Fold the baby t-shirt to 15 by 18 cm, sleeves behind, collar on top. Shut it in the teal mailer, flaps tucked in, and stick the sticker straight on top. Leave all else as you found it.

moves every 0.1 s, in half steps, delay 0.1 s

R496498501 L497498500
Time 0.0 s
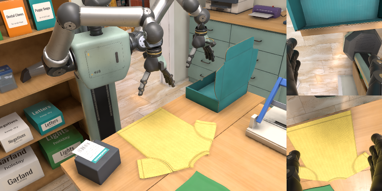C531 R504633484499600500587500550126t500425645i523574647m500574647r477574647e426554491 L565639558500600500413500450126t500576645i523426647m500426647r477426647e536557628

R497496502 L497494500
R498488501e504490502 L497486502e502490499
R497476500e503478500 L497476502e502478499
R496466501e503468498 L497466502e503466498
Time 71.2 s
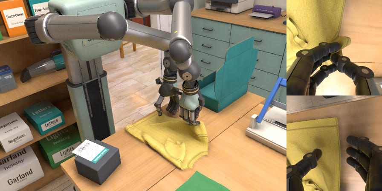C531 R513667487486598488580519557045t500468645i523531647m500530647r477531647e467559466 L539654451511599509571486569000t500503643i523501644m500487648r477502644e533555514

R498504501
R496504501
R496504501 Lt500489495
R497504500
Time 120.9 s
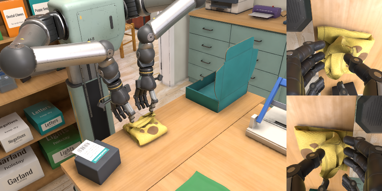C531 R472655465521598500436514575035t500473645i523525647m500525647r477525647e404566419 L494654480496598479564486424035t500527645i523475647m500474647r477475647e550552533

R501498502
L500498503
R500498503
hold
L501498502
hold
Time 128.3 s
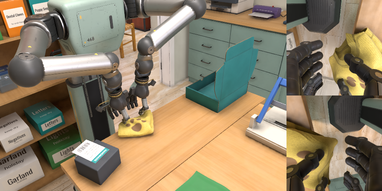C531 R462667480501597523436483575038t500473644i523528646m500528646r477528646e408574420 L481665493479598504564517425039t500528644i523471646m500471646r477471646e549563529

R492502509t500499500 L494500509i500500501m500500501r500500501
R495500506t500505499i500497500m500496500r500497500 L496500505t500495499i500503500m500503500r500503500
Rt500501500i500498500m500498500r500498500 Lt500501500i500501500m500501500r500501500
Rt500503499i500497499m500498499r500498499 Lt500501500i500502500m500502500r500503500
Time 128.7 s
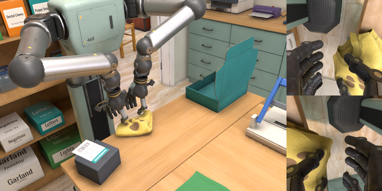C531 R460667482501597523436483575037t500473645i523527647m500527647r477527647e407575420 L480666494479598504564517425036t500526645i523472647m500472647r477472647e549563529

Rt500498501i500499500r500499500 Li500501500
hold
hold
Rt500499500m500500501
R498500501
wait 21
R502498499501500502500
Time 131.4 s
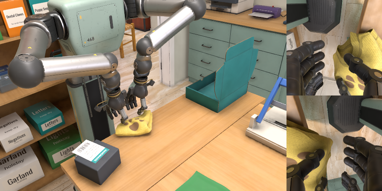C531 R460667482501597523436483575035t500473645i523525647m500525647r477525647e407575420 L480666494479598504564517425035t500527645i523474647m500474647r477475647e549564529

R505498494502500503500
R507498492502500503500
R507500492502500503500
R507500492502500503500 L500496503
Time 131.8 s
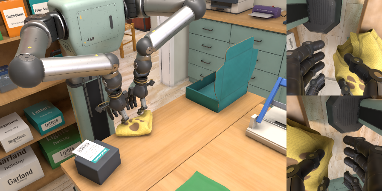C531 R461667481499597524437481575035t500473645i523525647m500525647r477525647e408575420 L480666494479598504564517425035t500527645i523474647m500474647r477475647e549564529

R507498492504500505500 L500492503
R508498491 L499488506
R509500488502500503500 L499484506
R509500488502498503500 L499482506
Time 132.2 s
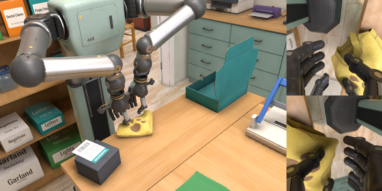C531 R463667478496596526437477574034t500473645i523525647m500525647r477525647e409574420 L480664494479598504564517425035t500527645i523474647m500474647r477475647e550563530

R510500490 L502482506
R513500490501500502500t500498501 L502482506
R513500490 L501482504
R512500489501500502500 L501484504
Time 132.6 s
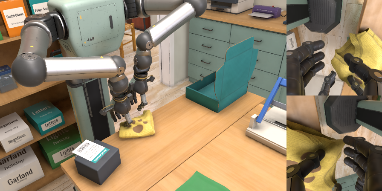C531 R465667476494596528437475574034t500474644i523525647m500525647r477525647e410574421 L480661495479598504564517425035t500527645i523474647m500474647r477475647e550560531

R513500488504500502500t500497501 L504488505
R513500488 L505488504497500500500
R513500488501500502500e512490503 L507488502
R514500489501500502500t500496501e515490504 L508488504
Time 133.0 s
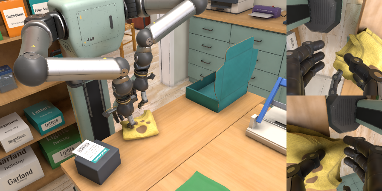C531 R468667473493595530438472573034t500474645i523525647m500525647r477525647e411574421 L481658496479598503564516425035t500527645i523474647m500474647r477475647e551558533

R514500489501500502500e517500502 L511488504497500500500
R514500489501500502500e512502503 L511488502e504488512
R514500489 L511488502499500498500
R512500489t500495501 L512490503499500498500
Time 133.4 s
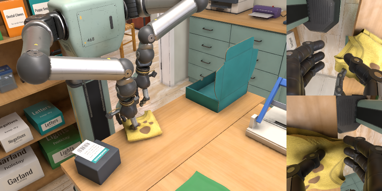C531 R471667470492595531438471573034t500474645i523525647m500525647r477525647e414573421 L483655496479598502564515424035t500527645i523474647m500474647r477475647e553556535

R511500492 L512490503497500500500
R513500490 L515488504
R513500490 L517490502497500500500
R513500490 L518490501
